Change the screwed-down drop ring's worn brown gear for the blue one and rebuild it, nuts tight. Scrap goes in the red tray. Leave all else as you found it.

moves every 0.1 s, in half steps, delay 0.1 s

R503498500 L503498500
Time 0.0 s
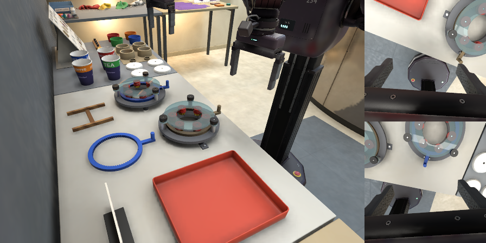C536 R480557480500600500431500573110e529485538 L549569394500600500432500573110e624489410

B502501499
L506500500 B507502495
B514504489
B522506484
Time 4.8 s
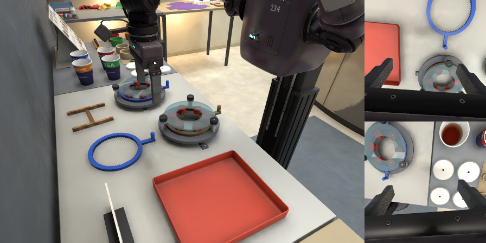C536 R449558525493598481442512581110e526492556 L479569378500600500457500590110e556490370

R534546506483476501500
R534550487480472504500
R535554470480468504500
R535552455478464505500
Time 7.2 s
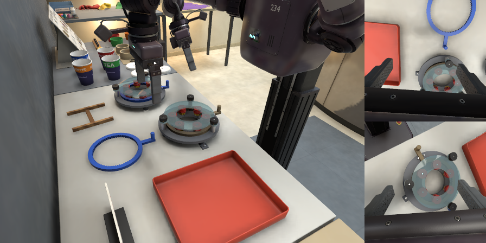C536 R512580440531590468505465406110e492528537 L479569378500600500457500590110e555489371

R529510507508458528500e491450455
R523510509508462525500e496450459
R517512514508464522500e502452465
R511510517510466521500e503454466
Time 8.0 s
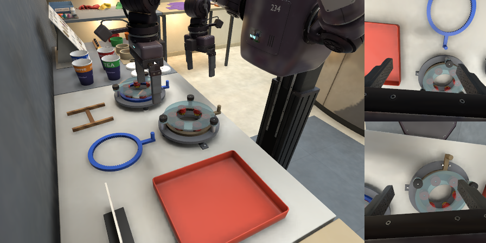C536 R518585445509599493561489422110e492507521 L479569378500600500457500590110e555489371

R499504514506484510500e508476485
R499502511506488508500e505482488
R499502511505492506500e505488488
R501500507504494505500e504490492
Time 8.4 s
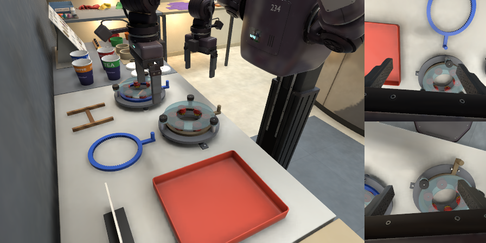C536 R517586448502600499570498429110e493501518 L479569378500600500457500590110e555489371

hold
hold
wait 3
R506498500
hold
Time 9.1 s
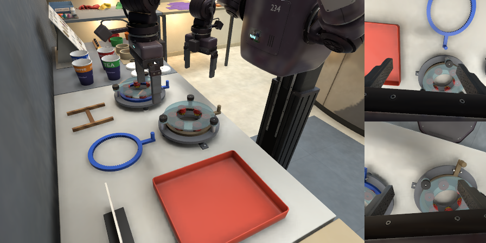C536 R517586449500600500571500430110e494499517 L479569378500600500457500590110e555489371

hold
R491524489498492501460e503492485 L529516512500544500484
R478550477500484503460e496496467 L553534526500588500468
R476556471500484503460e486514459 L563540528501602502500
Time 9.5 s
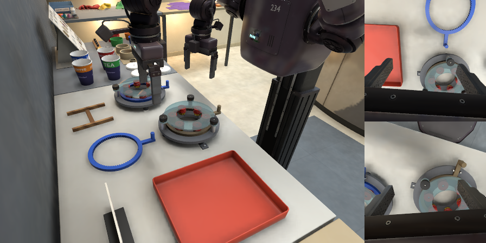C536 R516589448500600500573500432110e494499516 L481570379500600500470500595110e557489369

R477554472500484500500e483522462 L562540527501602502460e527498467
R479544478 L560540528500602500467
R486532486498498501460 L560540531500602500465
R493516495498500501462 L561538532500602500500e516504481
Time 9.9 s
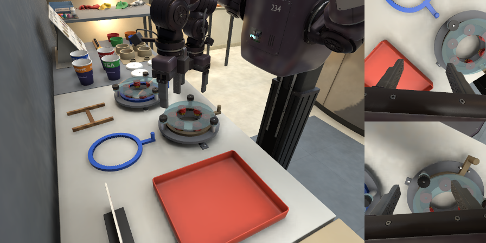C536 R511601442500600500580500440080e491502507 L495580386500600500547500588065e565487362

L561538532500602500491e510506484
L560538531500602500500e508498494
L560540528500602500500e505504491
L559540529500602500500e503510487
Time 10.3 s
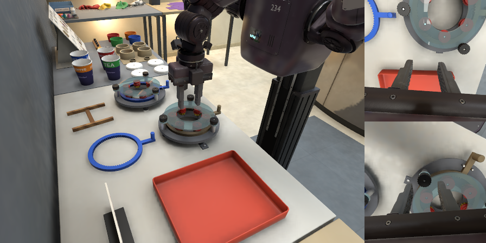C536 R509603442500600500580500440042e491503506 L508589392500600500596500528042e569486359

L559538529500602500500
L560538531500602500500
R503498500 L559538529500594500500
L548530523500558500500
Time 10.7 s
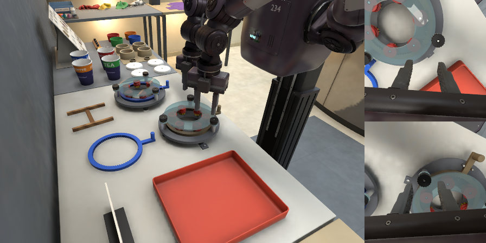C536 R509603441500600500580500440042e491503506 L521598399500600500587500451042e569487357

L533520517500520500500e492500506
L518510509
hold
hold
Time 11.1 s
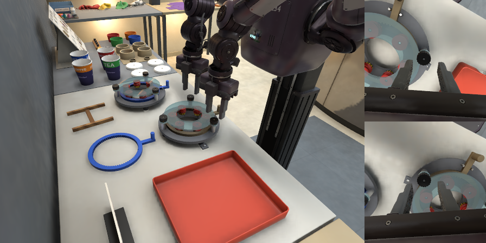C536 R509603441500600500580500440042e491503506 L528603403500600500571500430042e568487359

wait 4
L503498500
hold
hold
R501518504 L502518506
R501538507 L502536509
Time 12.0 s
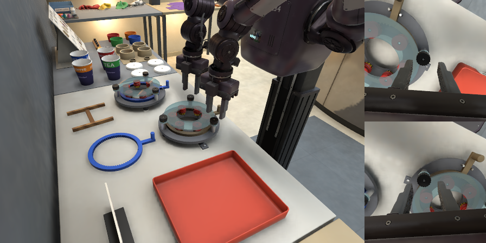C536 R509603441500600500580500440042e491503506 L528603403500600500572500430042e568487358

R501540504 L500538506e471532496
R501530502 L498530501e477538485
R503514500500500500500 L503516500e487526488
hold
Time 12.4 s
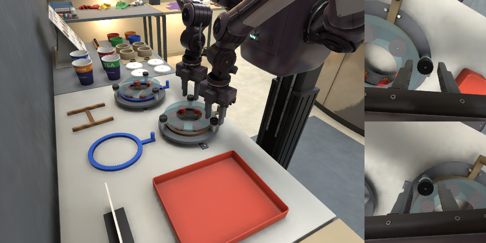C536 R509611442500600500580500440042e489508505 L528611404500600500572500430042e563493357

hold
R501498502500500500467 L501498502500500500467
hold
hold
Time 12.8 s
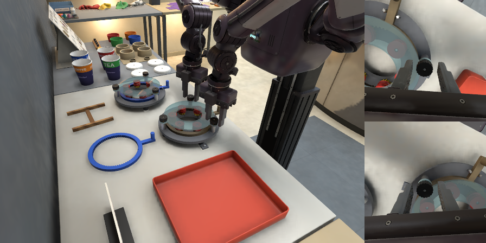C536 R510611442500600500580500440042e489508504 L528611404500600500572500430042e562494357

R503500500
hold
hold
R503500500500492500500 L503498500498492501500
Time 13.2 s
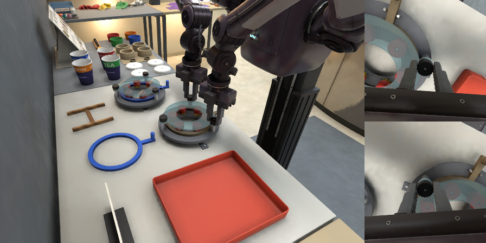C536 R509611442500600500580500440027e489508504 L528611404500600500572500430026e562494357

R503498500500454500500 L503498500500452500500
R501498502500412500500 L503498500500412500500
R501498502500394500500e509478492 L503498500500396500500e498520486
R501498502500392500500 L503498500500392500500
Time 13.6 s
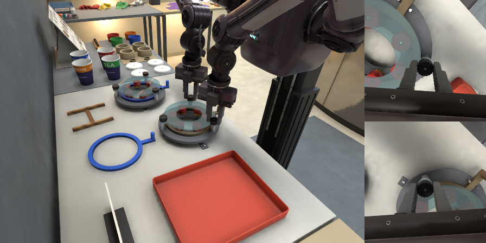C536 R509611442500600500596500471027e489507504 L528611404500600500591500459026e562496355

R501498502500392500500 L503498500500390500500
R501498502500392500500 L503498500500390500500e500522487
R501498502500392500500e512478490 L503498500500392500500
R501498502500392500500 L503498500500392500500
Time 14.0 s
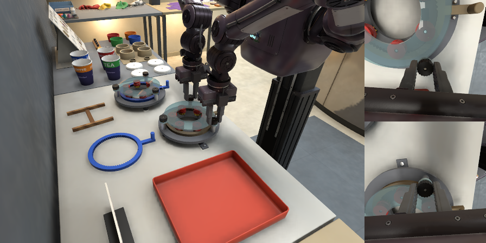C536 R509611442500600500586500551027e491502502 L528611404500600500591500541026e562501351

R501498502500392500500 L503498500500392500500e498522488
R501498502500392500500 L503498500498392501500
R501498502500392500500 L503498500500392500500e499520490
R501498502500398500500 L503498500500400500500
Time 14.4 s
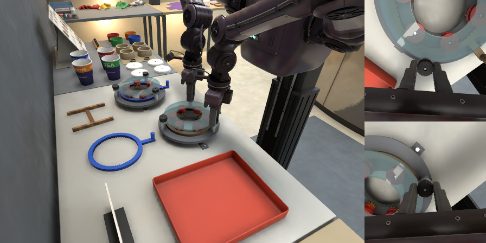C536 R510611442500600500519500598027e494497500 L528611404500600500531500595026e562506348

R500500500500438500500 L503498500500438500500
R500500500500480500500 L503498500499478498500
hold
hold
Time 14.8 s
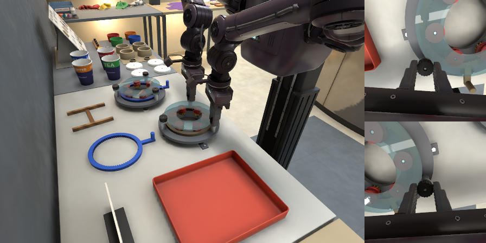C536 R510611442500600500471500596027e495495499 L528611404500600500483500599026e562509347

R500500500500500500510 L503498500500502500510
R500500500500500500509
L503498500499500498500
hold
hold
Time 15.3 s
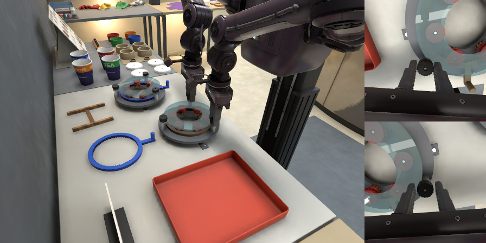C536 R509611442500600500470500596036e495494499 L528611404500600500483500599035e562509347

hold
R504498502500508500500 L501500502500508500500
R504498502500548500500e497504500 L501500502500546500500e498488507
R501498502500588500500 L503498500500588500500
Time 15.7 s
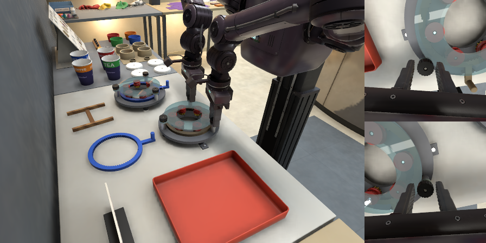C536 R509611442500600500478500598036e495495499 L528611404500600500490500600036e562508347

R501498502500604500500 L503498503500606500500
R503500500500608500500 L501500502500608500500e499480511
R501500502500608500500 L501498502500608500500
R500498500501608502500 L501498502500608500500e500478513
